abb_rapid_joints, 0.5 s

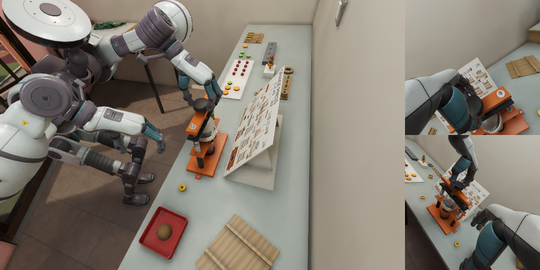R joints 145 94 -74 136 90 -86 40, 505 -390 263, 0 0 -100, 100 6 0, 94, tips 22 1 153, 34 115 155, 9 116 155. L joints 137 9 -74 99 68 -94 69, 681 -225 287, -1 0 -100, -95 31 1, 48, tips 22 -22 153, 34 -91 155, 9 -91 154. Torso joints 277. Base. Camera 755 -737 697, -11 66 -74, 99 4 -11
T_ROB_R: MoveAbsJ [144.6,93.8,-74.2,136.3,90.4,-85.8,39.8], vmax, fine, tool0;
T_ROB_R: g_MoveTo 93.9;
T_ROB_R: Set_thumb [21.9,1.0,153.4];
T_ROB_R: Set_index [33.9,114.8,154.7];
T_ROB_R: Set_middle [9.4,115.7,155.1];
T_ROB_L: MoveAbsJ [137.1,9.3,-74.0,98.9,68.4,-93.9,69.1], vmax, fine, tool0;
T_ROB_L: g_MoveTo 48.2;
T_ROB_L: Set_thumb [21.8,-22.4,153.1];
T_ROB_L: Set_index [33.9,-91.1,154.6];
T_ROB_L: Set_middle [9.2,-90.9,154.2];
Set_torso [277.0];
Set_base [0.0,0.0,0.0];

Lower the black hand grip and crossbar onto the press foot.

T_ROB_R: MoveAbsJ [142.3,93.4,-75.6,136.4,87.0,-83.6,41.6], vmax, fine, tool0;
T_ROB_R: g_MoveTo 57.2;
T_ROB_R: Set_thumb [21.3,20.0,153.4];
T_ROB_R: Set_index [33.8,94.3,154.7];
T_ROB_R: Set_middle [9.4,95.3,154.1];
T_ROB_L: MoveAbsJ [138.4,9.1,-72.6,97.6,69.7,-95.0,67.9], vmax, fine, tool0;
T_ROB_L: g_MoveTo 53.0;
T_ROB_L: Set_thumb [21.8,-19.8,153.3];
T_ROB_L: Set_index [34.2,-93.9,154.6];
T_ROB_L: Set_middle [9.1,-93.1,154.4];
Set_base [0.0,0.1,0.0];
